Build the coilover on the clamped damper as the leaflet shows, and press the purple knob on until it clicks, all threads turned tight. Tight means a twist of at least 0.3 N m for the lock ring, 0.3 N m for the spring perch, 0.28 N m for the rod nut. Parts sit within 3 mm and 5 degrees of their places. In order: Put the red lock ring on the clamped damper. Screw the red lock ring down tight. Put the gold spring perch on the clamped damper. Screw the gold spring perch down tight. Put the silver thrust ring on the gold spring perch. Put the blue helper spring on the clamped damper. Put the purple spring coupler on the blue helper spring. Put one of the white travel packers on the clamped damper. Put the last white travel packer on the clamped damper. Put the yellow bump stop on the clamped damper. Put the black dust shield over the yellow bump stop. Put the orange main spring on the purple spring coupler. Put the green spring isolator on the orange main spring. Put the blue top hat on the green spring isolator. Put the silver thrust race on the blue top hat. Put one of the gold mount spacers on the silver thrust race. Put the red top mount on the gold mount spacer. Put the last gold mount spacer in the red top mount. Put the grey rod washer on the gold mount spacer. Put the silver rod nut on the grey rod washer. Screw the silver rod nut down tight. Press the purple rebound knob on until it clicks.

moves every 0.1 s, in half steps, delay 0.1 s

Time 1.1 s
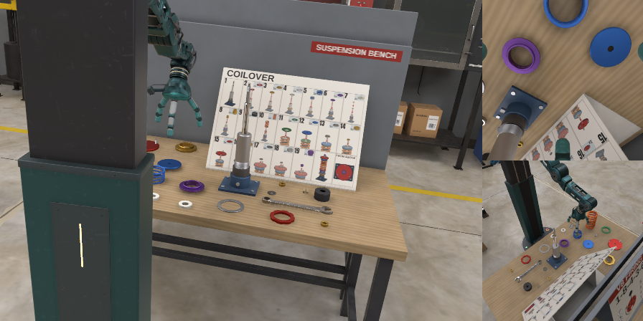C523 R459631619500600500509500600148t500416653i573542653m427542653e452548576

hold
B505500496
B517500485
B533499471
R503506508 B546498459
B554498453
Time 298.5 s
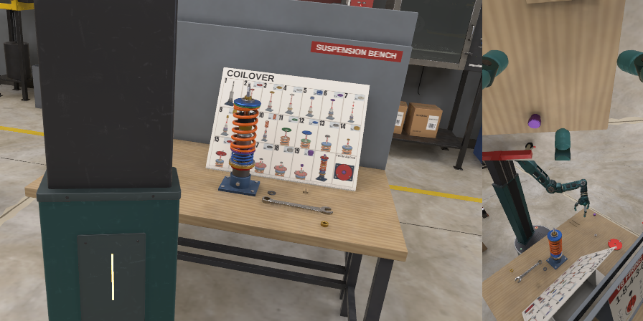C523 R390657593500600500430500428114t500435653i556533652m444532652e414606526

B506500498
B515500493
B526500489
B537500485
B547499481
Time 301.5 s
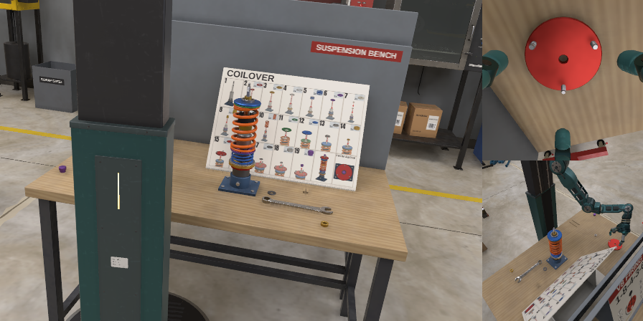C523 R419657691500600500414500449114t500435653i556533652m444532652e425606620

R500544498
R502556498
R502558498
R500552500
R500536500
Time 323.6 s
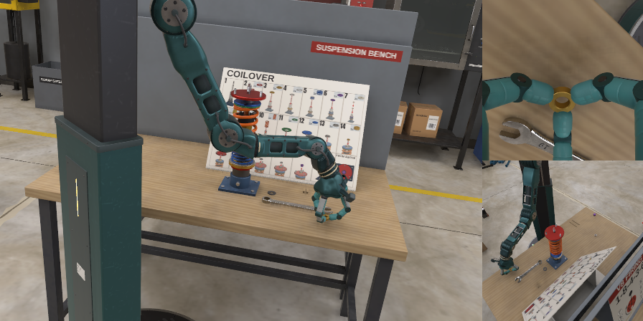C523 R583675556500600500400500505019t500482635i515509635m485509635e502609543

R506416565496490500500
R503416575496488500500
R499414580496488500500
R491414581496488500500
R483416581496490500500
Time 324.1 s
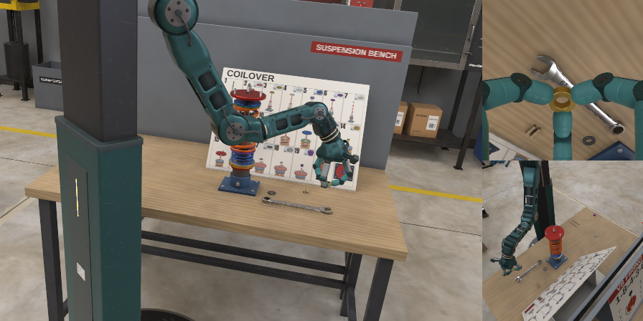C523 R584653573502600496400501495019t500482635i515509635m485509635e505606550

R477416578498490500500
R471418576498490500500
R463418575498490500500
R455420572500492502500
R451420570500492502500
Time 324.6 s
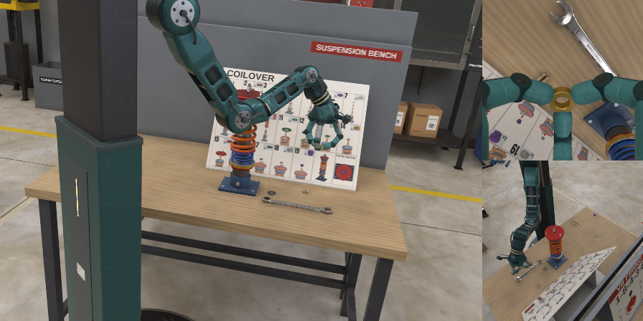C523 R577631594503600493401502486019t500482635i515509635m485509635e508601562

R448426564502492502500
R449434556502492502500
R460452539
R474468526500496502500
R487486511
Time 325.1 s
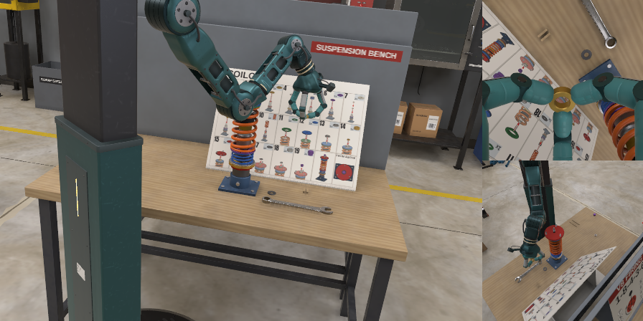C523 R565612609503600495402502479019t500482635i515509635m485509635e507595573

R498494504
hold
hold
hold
B492500496
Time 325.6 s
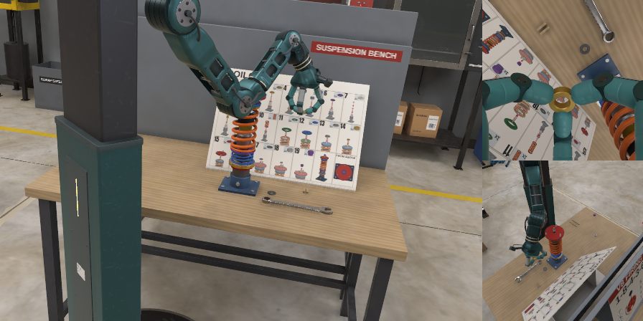C523 R563610611502600495402501478019t500482635i515509635m485509635e507594575

B477500490
B462501482
R491492491502500498500 B451501476
B444501474
B442502474
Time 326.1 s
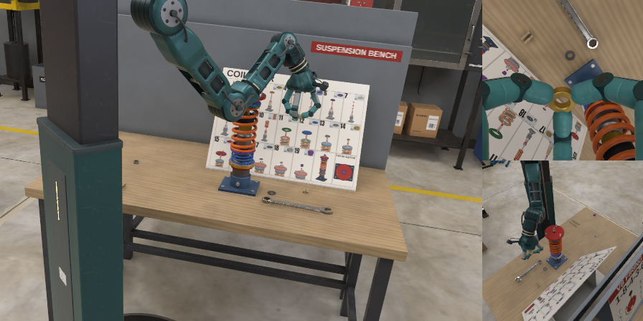C523 R557611597502600494402501483019t500482635i515509635m485509635e499594563

B446502474
B455501480
B468501488
B484500493
hold
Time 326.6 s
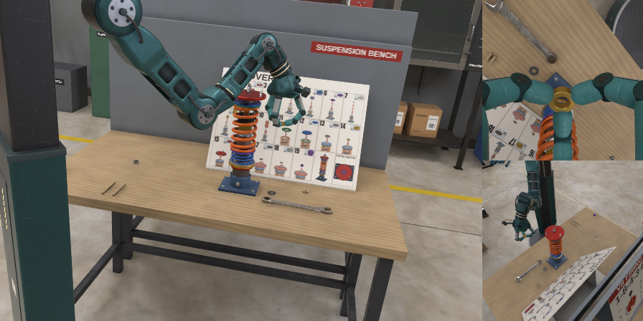C523 R541610571502600495400502491019t500482635i515509635m485509635e482595542

hold
Rt500504498i494495495m507495495
Ri494495495m507495495
Ri494495495m507495495
Ri494495496m507495495
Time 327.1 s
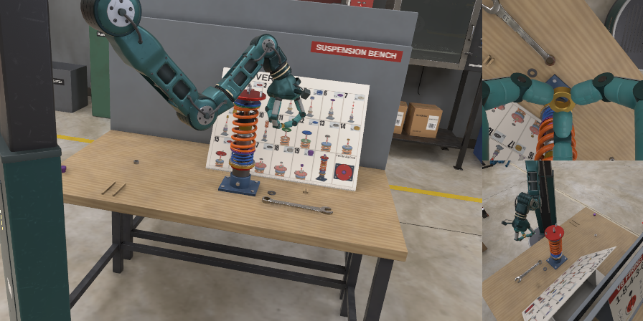C523 R542611571502600495400501491019t500482635i515509635m485509635e482595542

Ri494495496m506495495
Ri494495496m506495495
Ri494495495m506495495
Ri494495495m506495495
R496496502i494495495m506495495
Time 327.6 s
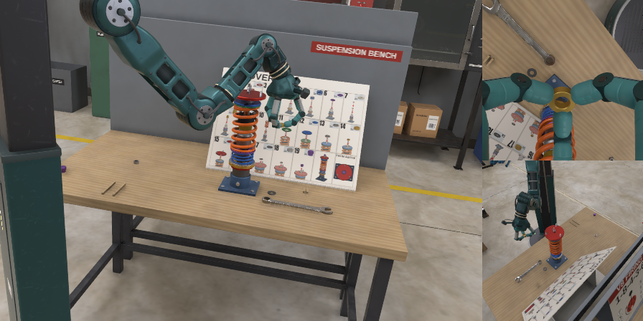C523 R542611571502600495400501491019t500482635i515509635m485509635e481595542

R493486509500498498500i494495496m506495496
R486472523502498496500i494495496m506495496
R474452538503496494500i494495496m506494496
R461438549503494494500i494495496m506494496
R451428556505492494500i494495496m506494495
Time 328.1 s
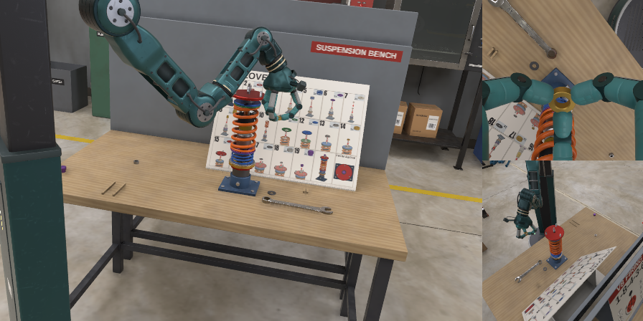C523 R539605575505600496401504489019t500482635i515509635m485509635e481593545

R446428561507494495500i494495496m506494495
R450438568506496499500i494495496m506494495
R455452578504496502500i494495495m506494495
R462466591501496508500i494494495m506494495
R465480593499498512500i494494495m506494495
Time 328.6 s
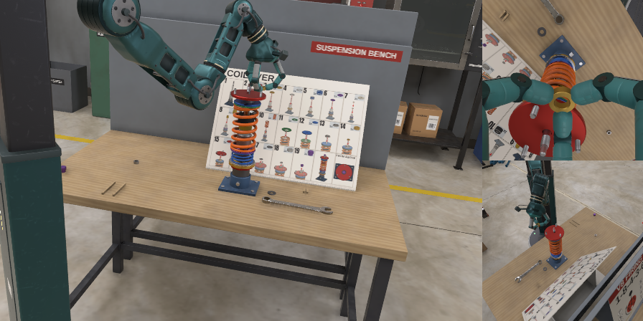C523 R526588593508600501402508484019t500482635i515509635m485509635e478584559

R470490582499500510500i494494496m506494496
R476498560499500508500i494494496m506494496
R485504535i494494496m506494495
R492506517i494494495m506494495
Ri494494495m506494495
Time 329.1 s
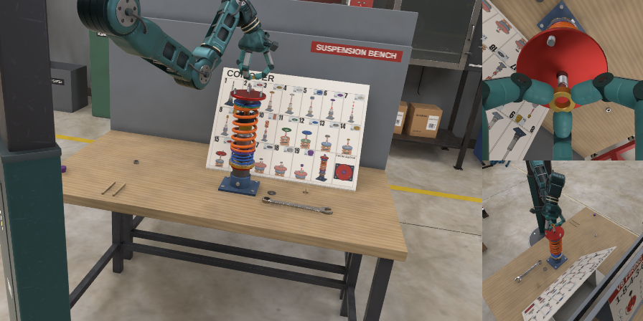C523 R518585611500600499401500483019t500482635i515509635m485509635e475574569

Ri494494495m506494495
Ri494494495m506494495
Ri494494496m506494495
Ri494494496m506494495
R500504498i494494496m506494496
R498510498i494494495m506494495
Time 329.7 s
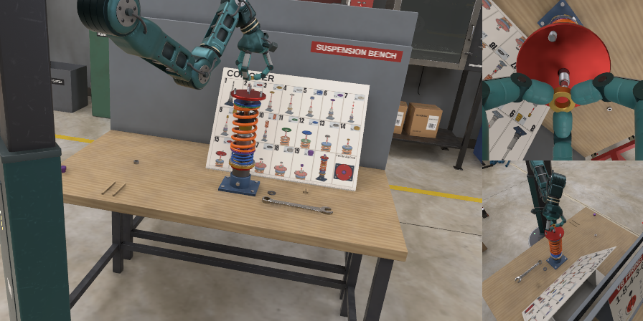C523 R518586612500600500401500483019t500482635i515509635m485509635e475574570

R498518498i494494495m506494495
R498524500i494494495m506494495
R500530500i494494496m506494496
R500534500i494494496m506494496
R500532498i494494496m506494496
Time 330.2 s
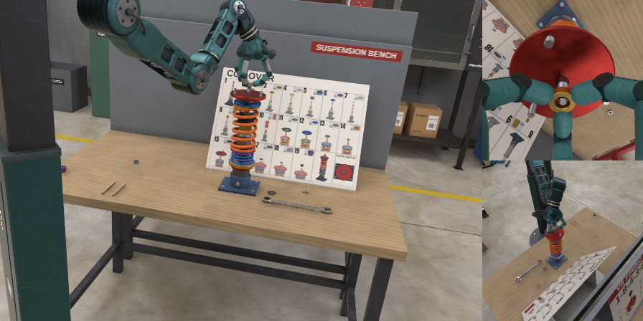C523 R517591612500600500401500483019t500482635i515509635m485509635e474578568

R500526498i494494495m506494495
R500516500i494494495m506494495
R500508500i494494495m506494495
R500504500i494494495m506494495
Ri494494495m506494495
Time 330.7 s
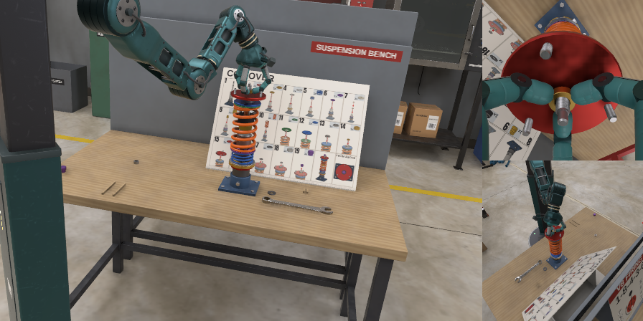C523 R518597612500600500401500483019t500482635i515509635m485509635e473581566

Ri494494496m506494495
Ri494494496m506494496
Rt500503499i496496497m504496497
Rt500501499i499499499m501499499
Rt500499500i501500500m499500500
Rt500498500i501501500m499501500
Rt500498500i502501500m498501500
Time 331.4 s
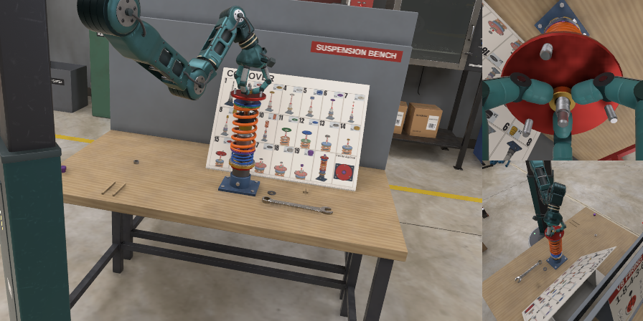C523 R518597612500600500401500483020t500481636i516509636m484509636e472581566

Rt500497500m498501500
Rt500494500i506504500m494504500
Rt500494500
Rm495503500
Rt500498501m497502501
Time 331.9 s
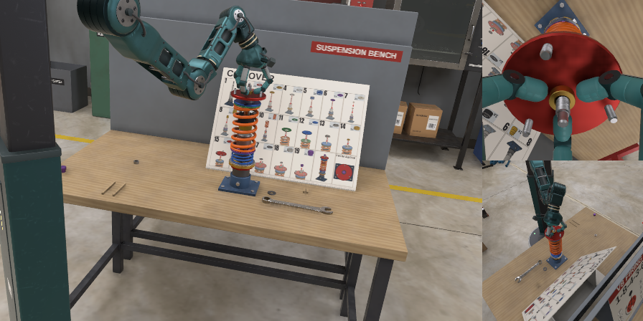C523 R518597612500600500401500483032t500475636i521512636m479512636e472581566

Ri501501501
hold
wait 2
R500486500
R500470500t500499500i501501500m499501500
R502448502506504501500
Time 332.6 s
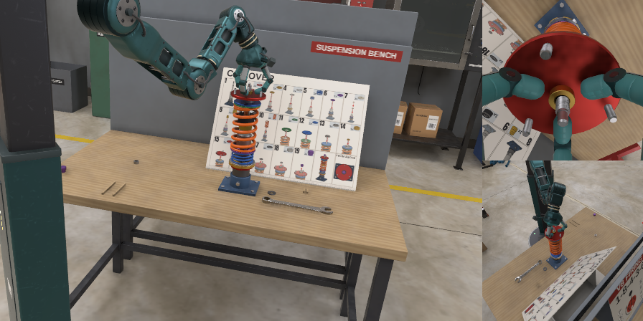C523 R518596612500600500401500483038t500473637i523513637m476514637e473581566

R506434503512510501500
R516430505522518500500
R523434508532528501500
R529446511540534506500
R531464513543538508500
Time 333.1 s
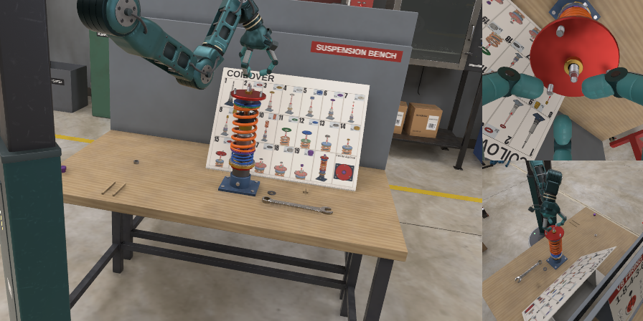C523 R520580613501599516400501497040t500472637i524514637m475514637e478573568

R535486517543542512500
R535506517541542516500
R537518515538542520500
R539520514538544522500
R541520510536546521500
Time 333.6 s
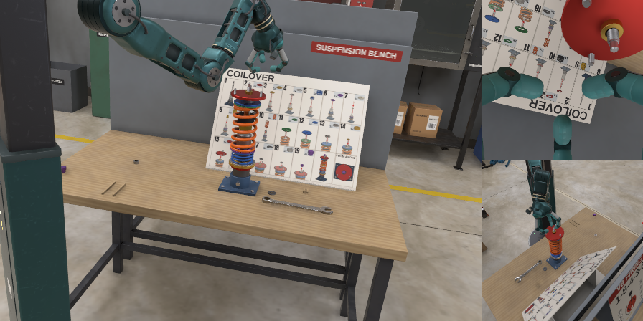C523 R529577619502586551406484531040t500472637i524514637m475514637e484575563

R542520506536546521500
R544518502536546521500
R546518498536546521500
R547516492534546523500
R547518486532546523500
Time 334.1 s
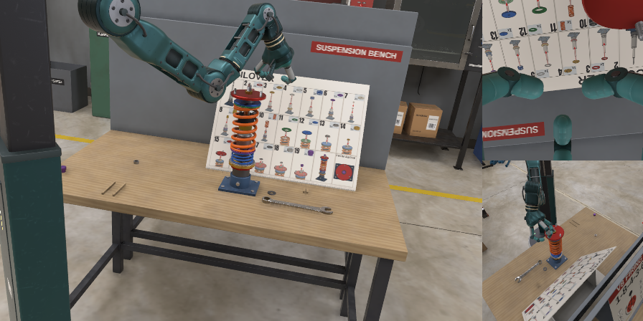C523 R541581621513566574432452555040t500472637i524514637m475514637e486580555

R550518480532548523500
R550520476532548523500
R551520473532548523500
R549522468530548523500
R547524464528548525500
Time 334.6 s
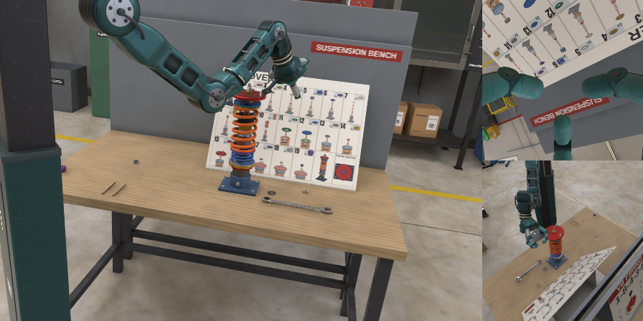C523 R555586616535548580472424558040t500472637i524514637m475514637e488585548

R546526458528548525500
R544530454528548525500
R543532452528548525500
R539536447526550526500
R535536443526550526500
